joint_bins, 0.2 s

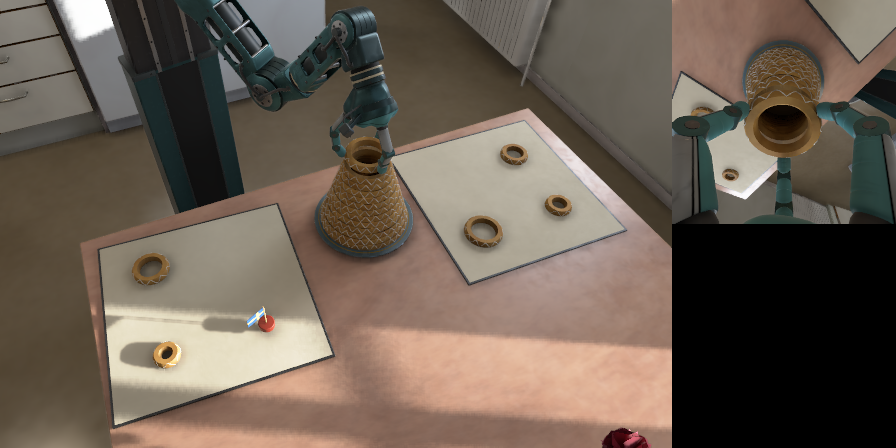R joints -26 36 107 -20 -106 -161, 522 178 217, 0 0 -100, -100 7 0, 85, tips 0 -53 152, 44 25 152, -43 25 152. Torso joints 782. Base. Camera 1141 -309 948, -52 35 -78, 55 83 0

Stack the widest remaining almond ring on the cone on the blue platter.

128 124 126 129 133 130 122 128 128 128 128 128 128 128 128 128 128 128 128 128
